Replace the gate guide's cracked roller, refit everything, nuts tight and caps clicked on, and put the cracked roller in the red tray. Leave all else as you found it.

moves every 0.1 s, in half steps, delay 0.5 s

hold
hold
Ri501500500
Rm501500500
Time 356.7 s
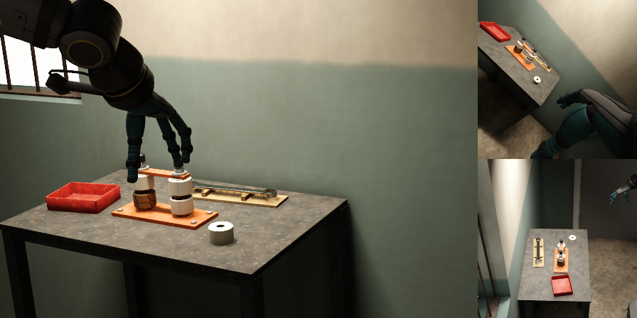C516 R471571491500600500555500583081t513490603i520589604m505590605e385502455

Ri502500500m502500500
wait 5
B504500501
B514501502
B528501504
B542502506
R504502505 B554502509
B562503510
B566503510
B566503510
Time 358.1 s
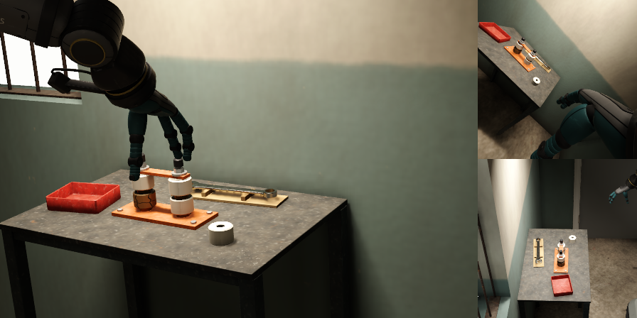C516 R472571494500600500555500583081t513490603i520589604m505590605e386502457

B563503510
B556502509
B546502507
B533501505
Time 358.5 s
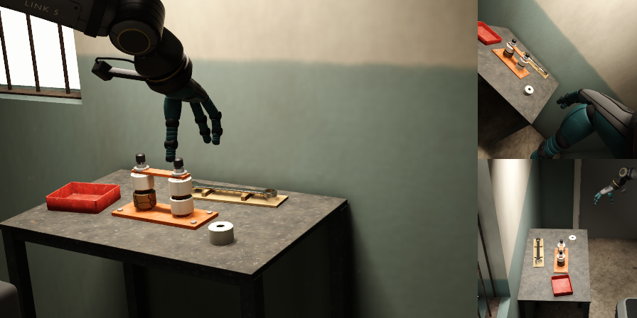C516 R482571516500600500553500585081t513490603i520589604m505590605e396502474

B519501503
hold
hold
R499498498
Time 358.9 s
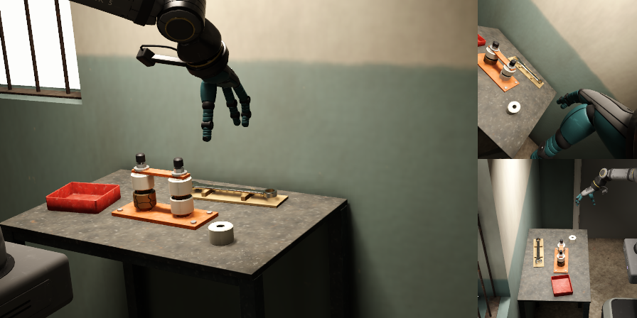C516 R493571540500600500551500586081t513490603i520589604m505590605e408502497

hold
hold
hold
hold
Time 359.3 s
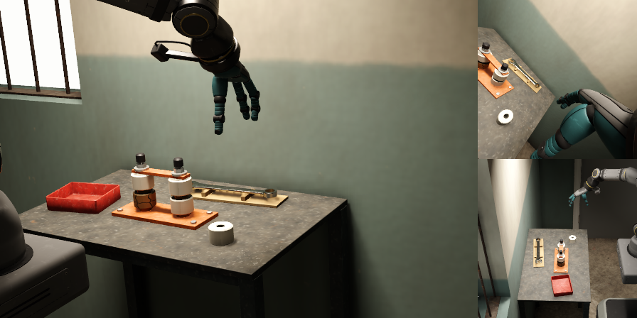C516 R496571547500600500550500586081t513490603i520589604m505590605e412502505

R500504500
R501518502e500518500
R501534502e500536500
R501548502e500550500
R500544500e499548498
R500530500e500532500
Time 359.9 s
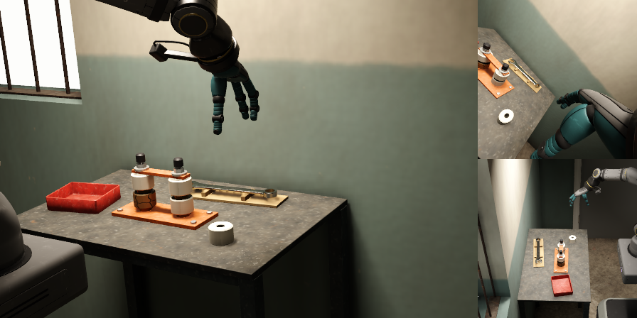C516 R495571547500600500550500586081t513490603i520589604m505590605e412502505

hold
hold
hold
hold
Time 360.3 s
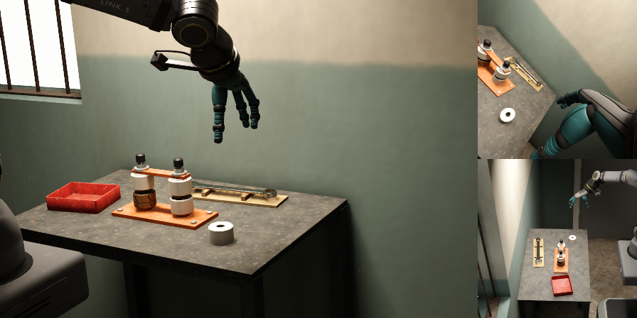C516 R495575547500600500550500586081t513490603i520589604m505590605e412506505

R494500512500496500500t500503501i500494501m500496500
R486500528500492500500t500509501i500488501m500491500
R469502552500486500500t500511501i500486501m500488500
R456504575500482500500t500512500i500488500m500488500
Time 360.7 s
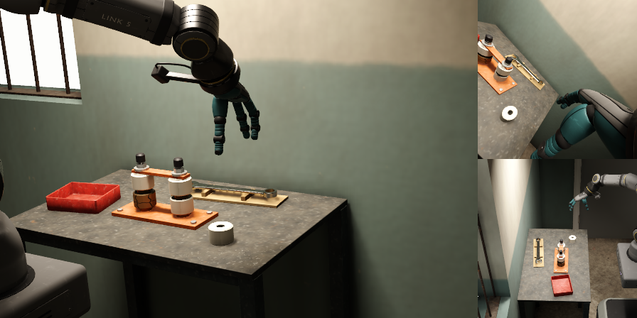C516 R495579547500600500550500586081t513490603i520589604m505590605e412510505

R445508590500482500500t500511500i500489500m500488500
R439514599500484500500t500512500i500489500m500488500
R437522601500488500500t500513500i500489500m500488500
R437526601t500512500i500495500m500489500
R437532601500496500500t500504500i500495500m500495500
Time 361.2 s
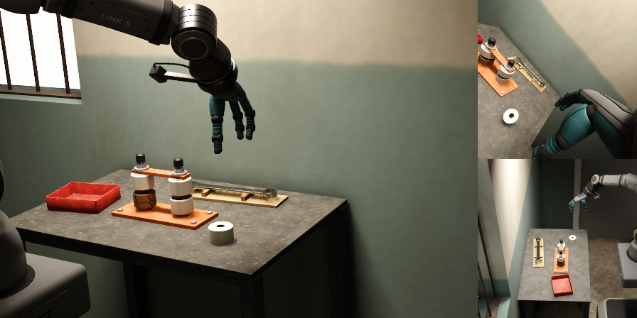C516 R493579550500600500547500588070t513497605i520578606m505582605e412510505

R440532601t500503500m500496500
R441532598500496500500t500502499
R444530593t501512497i500493498m500493498
R454524573t500501500i500499500m500499500
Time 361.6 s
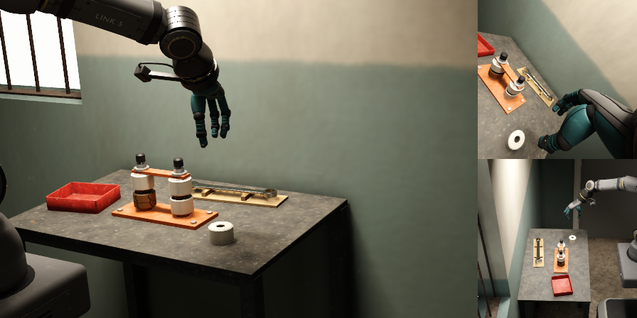C516 R484581565500600500539500592043t513510605i520565606m505568605e410510506

R466516555t500499501i500501500
R482508530
hold
hold
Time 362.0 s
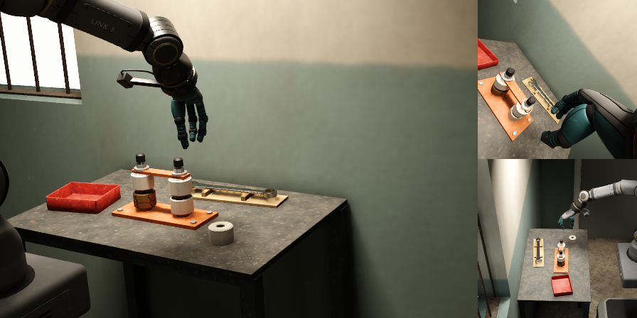C516 R473586582500600499537501593031t513517605i520560606m505561605e411510509

R501500502
hold
hold
R500508500t500501500
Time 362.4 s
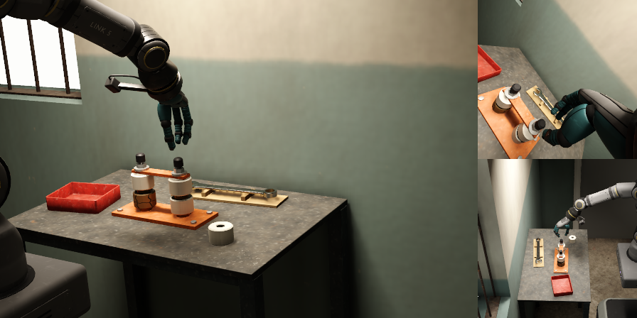C516 R467590592500600499536501593028t513519605i520559605m505559605e413511513

R502518499
R502530499
R503538500
R503542500
R501542502
R500532500
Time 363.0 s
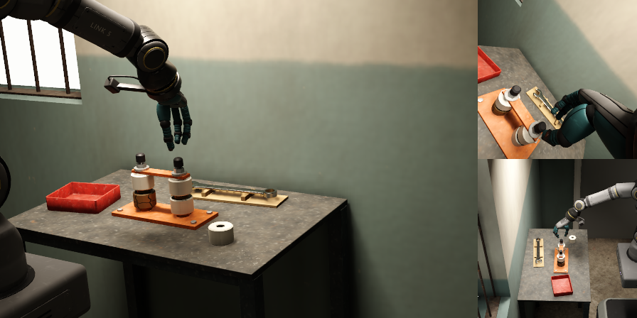C516 R466590592500600500536500593029t513518605i520560605m505560605e413511513

R501520502503500500500
R500510500
hold
hold
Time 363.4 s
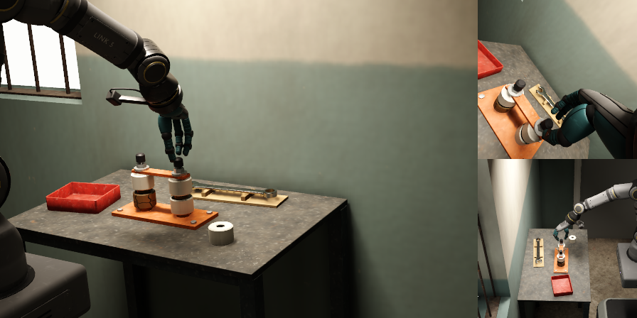C516 R467596592500600499536500593028t513519605i520560605m505560605e415512515

hold
Rt500504500i500497500m500497500
Rt500506500i500495500m500495500
Ri500495500m500495500
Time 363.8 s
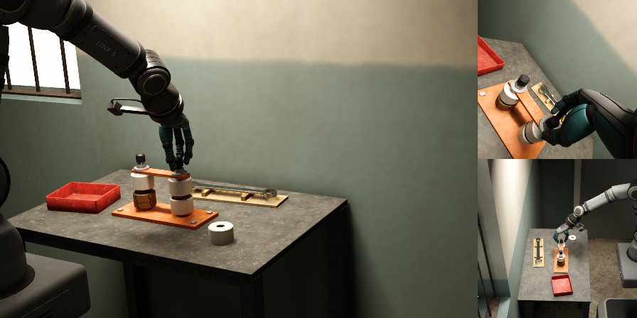C516 R467600593500600500536500593028t513519605i520560605m505560605e417512516

Rt500505500i500495500m500495500
Rt500505500i500495500m500495500
Rt500505500i500495500m500495500
Rt500505500i500495500m500495500
Rt500505498i500498499m500498498
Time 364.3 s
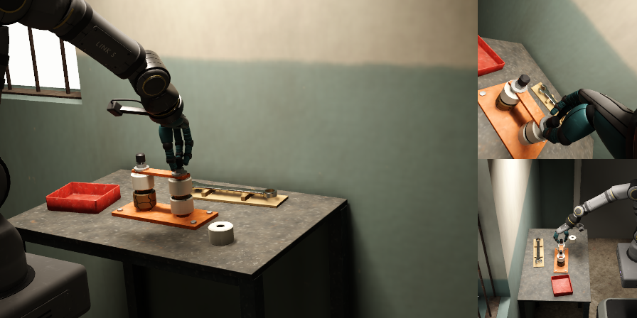C516 R466600593500600501536499593021t513523605i520557605m505556605e417512516

Rt501514495i499495498m500494497
Rt502522491i498491496m499490495
Rt502523490i498490496m499488495
R503496500t502523490i498490496
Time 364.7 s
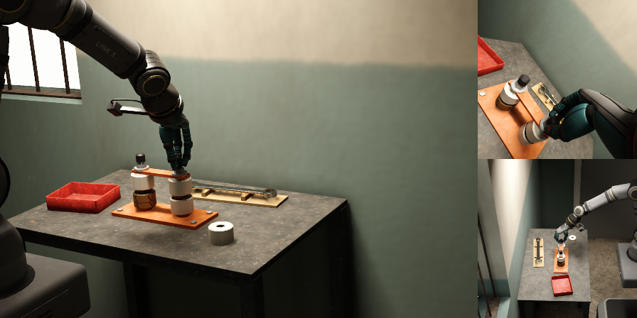C516 R466600593500600501536499593012t513527605i520551606m505552606e417512516

R503494500
R503492500
R503490500499500498500
R503488500
R501486502
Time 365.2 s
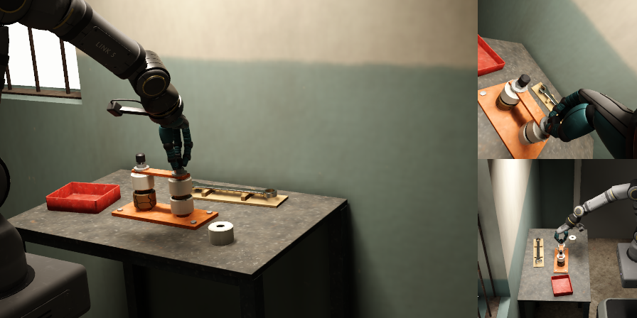C516 R466600592500600501536500593008t514529604i520550605m504550605e417512516

R503484500500500500500
R503482500
R500488500
R500494500t500522491i498489496
R500494500
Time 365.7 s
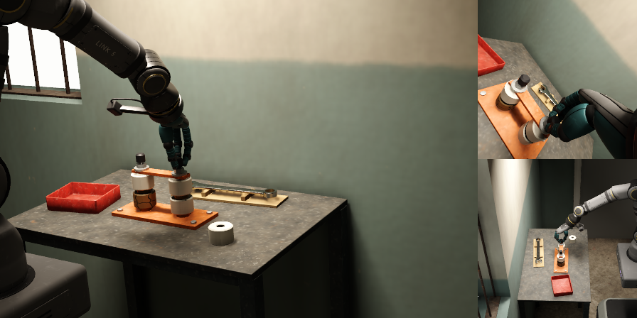C516 R466600592500600500536500593008t514529604i520550605m504550605e417512516

R500492500
R500492500
R500492500
hold
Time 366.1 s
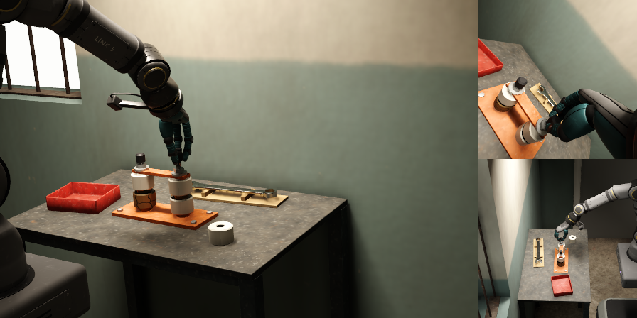C516 R467597593500600500536500593008t514530604i520550605m504550605e416512515

hold
hold
R500492493500494500500t502519492i499491497m501490495
R495488484500484500500t502515494i499493498m501492496
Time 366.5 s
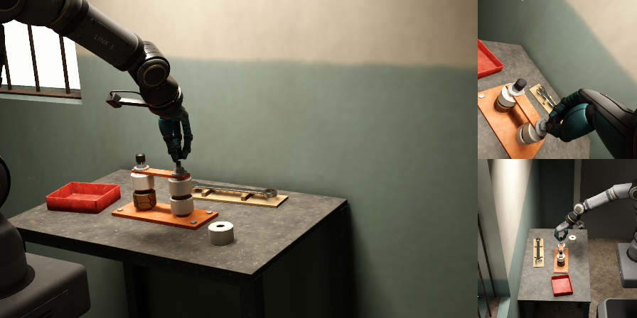C516 R467596593500600500536500593008t512530604i519550605m504551605e415512515

R489488468500468500500t502512496i499495499m501493497
R484500455500456500500t501510496m500494497
R481524447500448500500t501509497i499496498
R480554445500446500500t501508498m500494498
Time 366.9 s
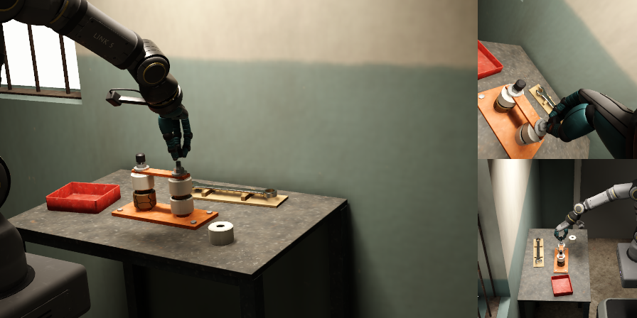C516 R466596593500600500536500593008t512530604i519550605m504551605e415512514

R481580447500448500500t501508498i499497499m500495498
R482594449498450501500t501508498
R483600450498452501500
R484598455500454500500t501507498
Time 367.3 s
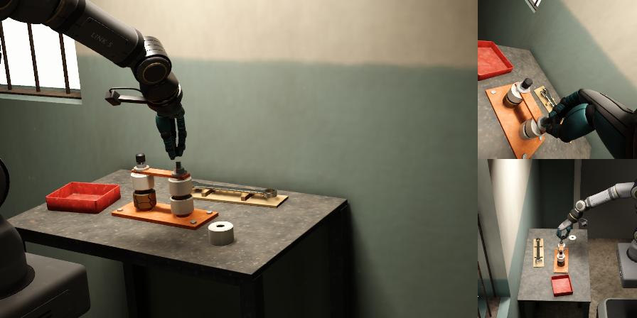C516 R465594588500600500522500597009t512529604i520550605m506552606e414511512

R487590462500462500500
R490578470500472500500i500498499
R494558482500482500500
R497542490t501507498
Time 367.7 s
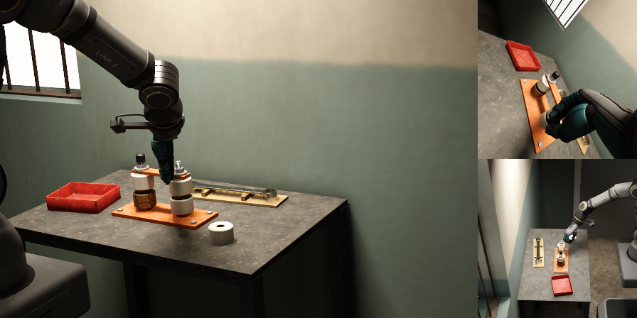C516 R462605579500600500493500600010t512528604i520550605m506552605e418512512

R500524497
R500514500
Rt501507498
hold
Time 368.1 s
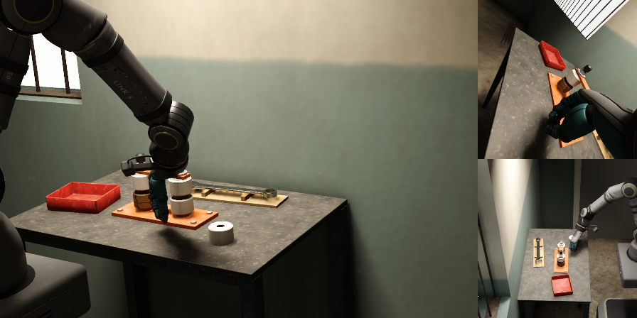C516 R459620573500600500470500596011t512528604i520550605m506552605e429516515

hold
Rt501503499i500499500m500498499
Rt501500500i500499500m500499500
Rt500499500i500501500m500501500
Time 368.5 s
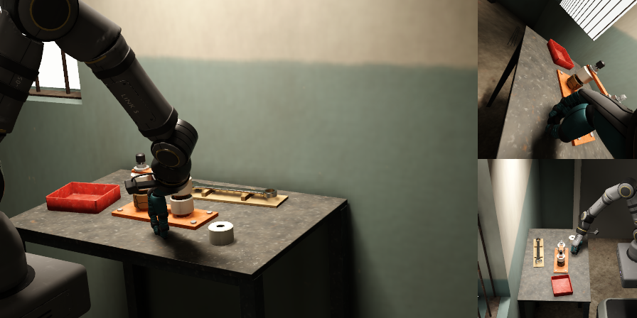C516 R459626571500600500467500594011t513528604i520550605m506552605e433518516

Rt500498500i500502500m500502500
Rt500497500i500503500m500503500
Rt500496500i500503500m500503500
Rt500490500i500509500m500509500
Rt500489500i500509500m500509500
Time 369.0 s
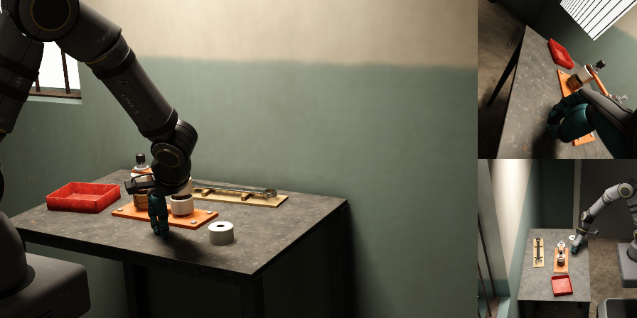C516 R459626572500600500467500594011t513527604i520551605m506552605e433518516

Rt500489500i500508500m500509500
Rt500492500i499505500
Ri499503500
Rt500500501i500501500m499500500
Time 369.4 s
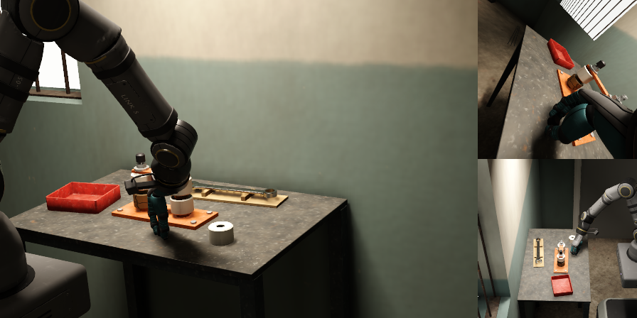C516 R459626572500600500467500594015t513526604i520553605m506554605e433519516

R501498502t500505500i500499500m500499500
R501490502t501510499i500497500m500497499
R500478503i500497500
R500462503t500507499i500497500m500497500
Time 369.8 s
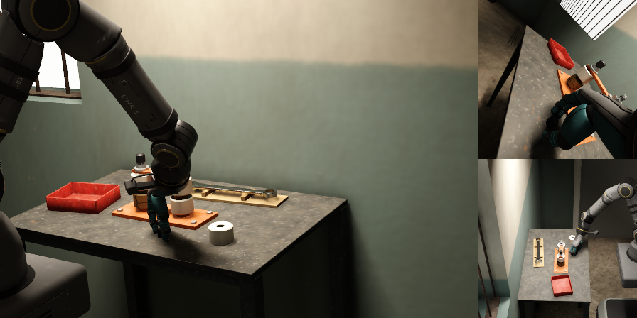C516 R459626571500600500467500594036t513514604i520562605m506564605e433519516

R497448512i500498500m500498500
R492434526t499497501i500501500m500501501
R484424546t500495501i500501500m500500501
R479416560t500495501
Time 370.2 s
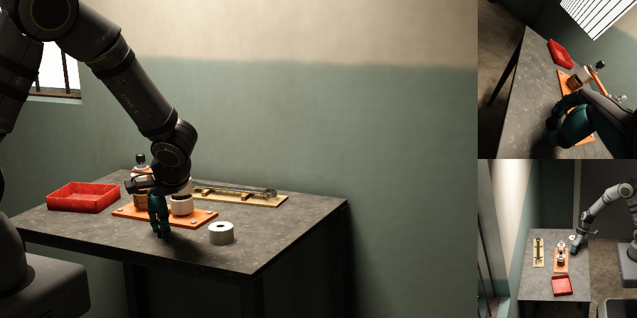C516 R459625572500600500467500594028t513521604i520561605m505562604e432518515

R476414572
R474412576
R474414579500504500500
R474422579500512500500
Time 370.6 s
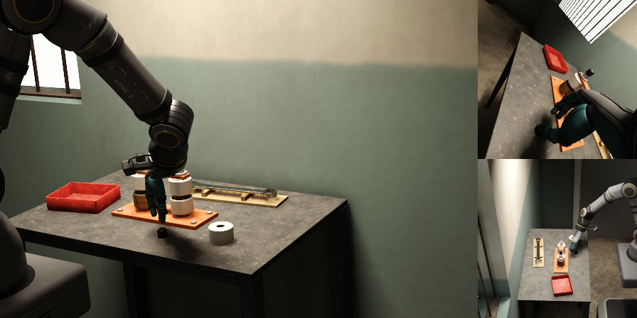C516 R458615575500600500467500594027t513521604i520560605m505561605e425515514

R474438579500528500500
R474460579501544502500
R475482571501552502500
R480502554503546500500
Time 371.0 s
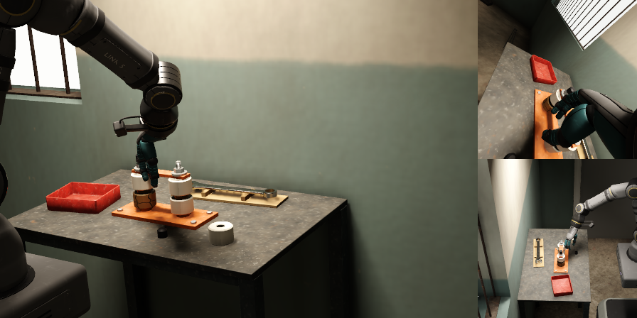C516 R454603585500600500467500594029t513518604i520560605m505561606e421513515

R489516535502534499500
R496526518
R499530506500508500500
R501530502
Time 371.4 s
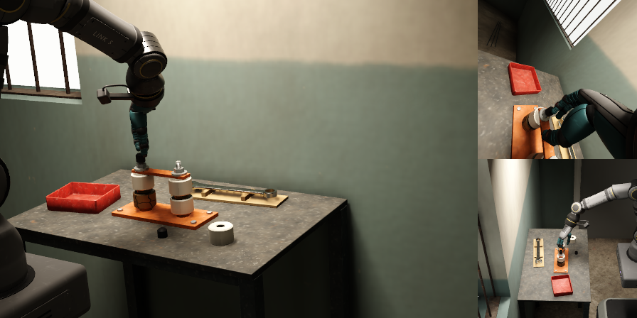C516 R449593600500600499486501599029t513518605i520560605m505561606e416512516

R502526499
R502520499
hold
R500504500
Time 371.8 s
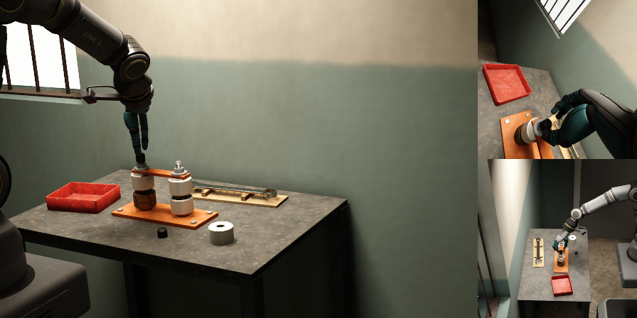C516 R447595604500600500501500600029t513518605i520560605m505561606e415512518

hold
hold
Rt500506500i500496500m500494500
hold
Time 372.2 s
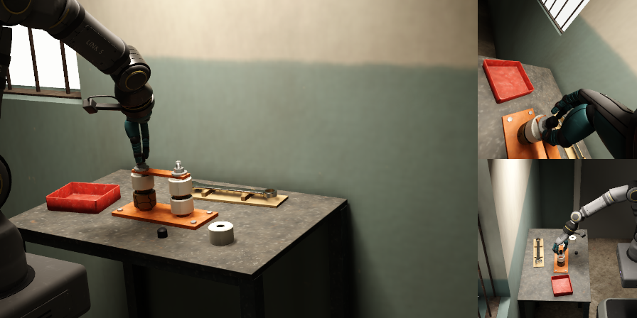C516 R447600604500600500501500600029t513518605i520560605m505561606e417513519

Ri500496500m500494500
Rt500504500i500496500m500494500
Rt500504500i500496500m500494500
Rt500504500i500496500m500494500
Rt500504500i500496500m500497499
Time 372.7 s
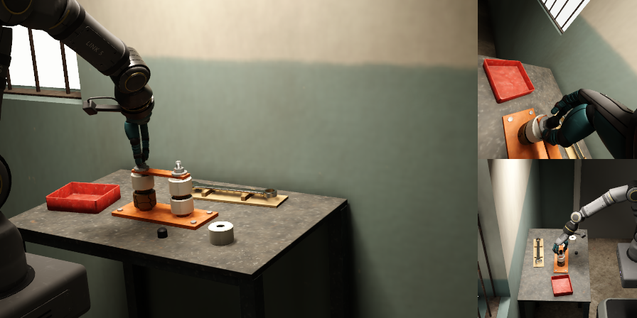C516 R447600604500600500501500600025t513521605i520559605m505558606e417513519

Rt500499500i500496500m500499499
Ri500496500
Rt500507498i500499499m500495498
Rt501516495i499495498m499492497
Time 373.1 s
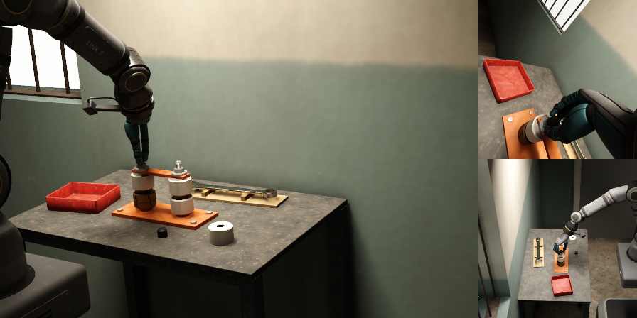C516 R447600604500600500501500600014t513526605i520554605m505551606e417513519

Rt502519494i499493497m499490496
hold
R501496502i499492497
R501492502t502517494m500490496
R501490502
R500488500t503519493i498492497m500490495
R500488500t503521492i498491497m499489494
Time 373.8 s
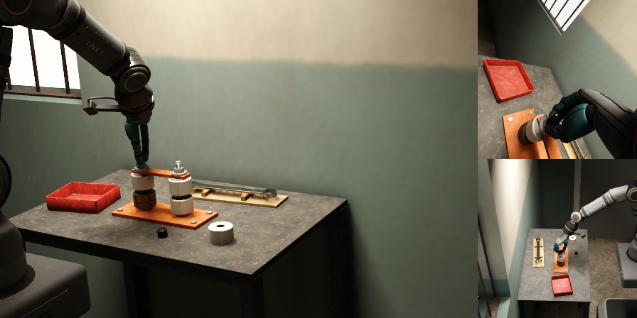C516 R447600604500600500501500600010t512528604i520551605m505550605e417513519

R500486500t503523490i498490496m499488493
R500484500
R500482500
R499490498
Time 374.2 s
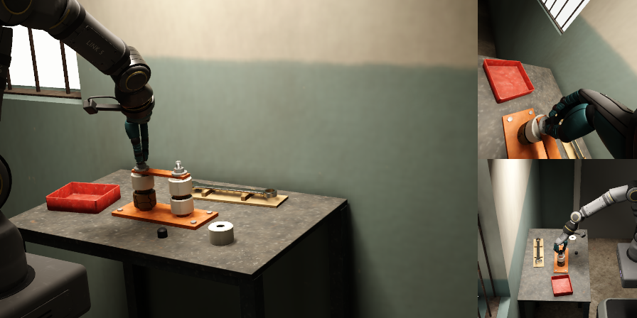C516 R447600604500600500501500600010t512528605i520550605m506549606e417513519

R502494499
R502494499
R502492499
R502492499
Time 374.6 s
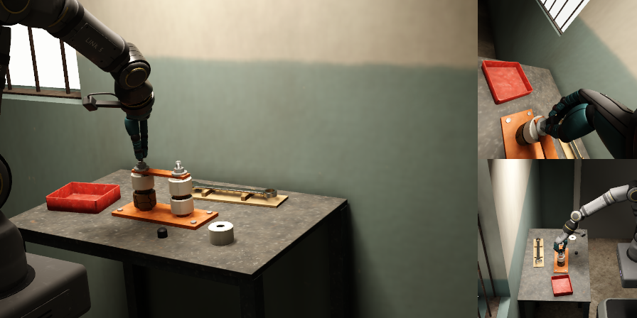C516 R447598604500600500501500600009t513528604i521550605m507549605e416513519

hold
hold
hold
R500492493500494500500t503520492i498492497m498489495
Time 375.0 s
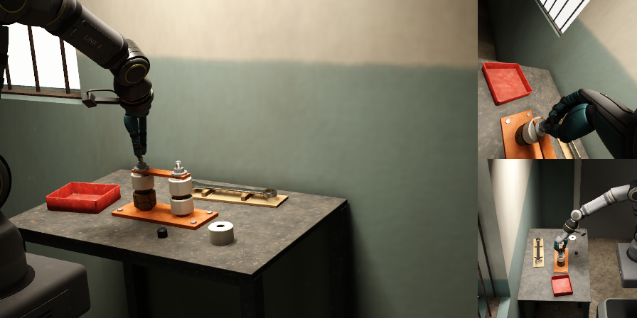C516 R447596604500600500501500600009t513528604i521551605m507549605e416513518

R498486484500488500500t502517494i498494498m498491496
R497488465500478500500t502514496i498495499m498493497
R496498451500468500500t501512496i499496499
R495526442500462500500t500510497m499494498
R493554440500460500500t499509497m500495498
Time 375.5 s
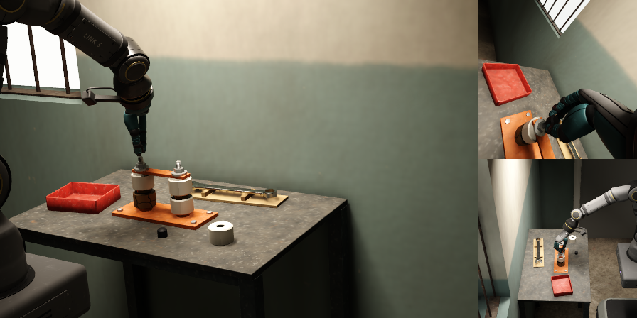C516 R447595604500600500501500600009t513528604i521551605m507549605e415512518

R493580443498460501500t498506498m500496498
R494594445498462501500t498505499i499496499m500497499
R495598446500464500500t498505499i499497499
R495598449500466500500
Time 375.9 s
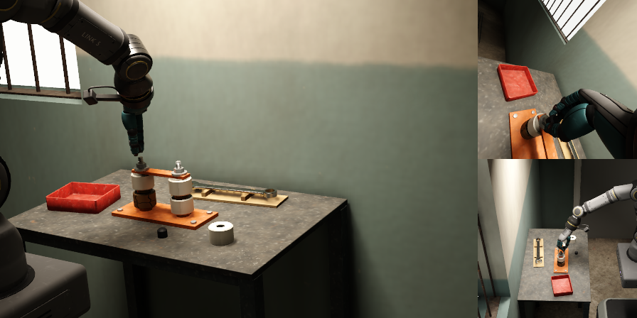C516 R447594598500600500488500599009t515528604i520552605m505549605e414512515

R495590456500472500500
R496578468500478500500
R499560481
R498542491
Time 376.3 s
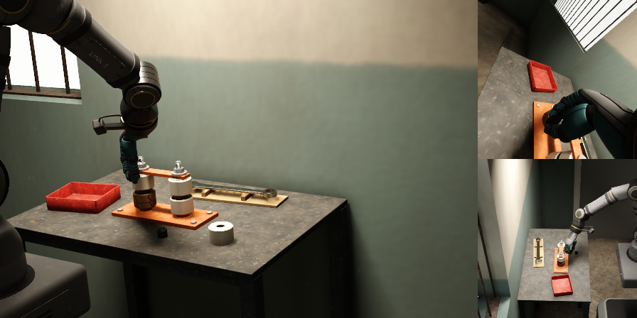C516 R445607589500600500467500594011t514527605i520551605m505549605e418513516

R500526497
R500514500
hold
hold
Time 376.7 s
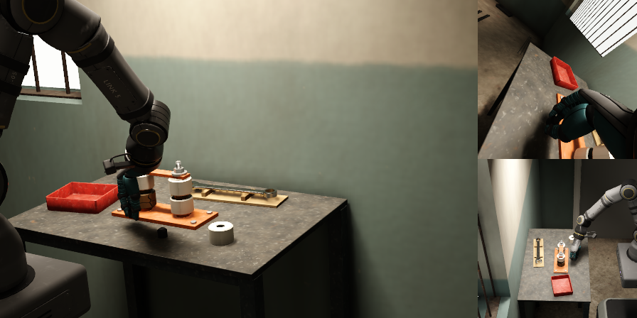C516 R445622582500600500452500588011t513527605i520551605m505549606e428517519

Rt499507498m500496498
Rt499508498
hold
hold
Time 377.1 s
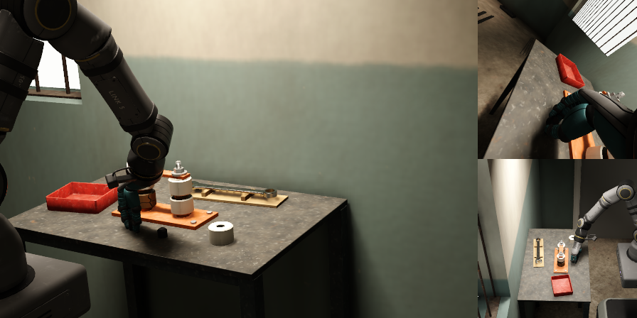C516 R445626581500600500451500587011t513527605i520552605m505549606e431519520

Rt500504499i500499500m500498499
Rt500499500i500499500m500499500
Ri500501500m500501500
Rt500498500i500502500m500502500
Rt500497500i500503500m500503500
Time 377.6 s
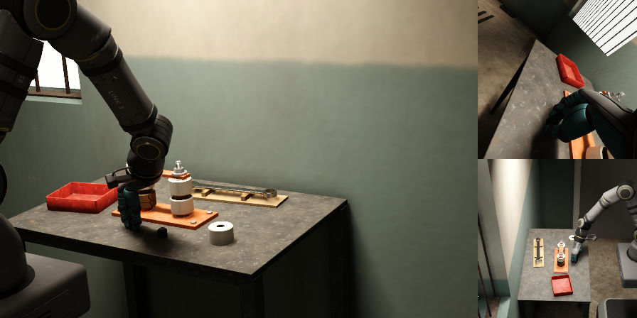C516 R445626581500600500451500587011t513527605i520552605m506549605e431519520

Rt500496500i500503500m500503500
Rt500490500i500508500m500511500
Rt499489500i500506500m500512500
Rt499490500i500505500m500512499
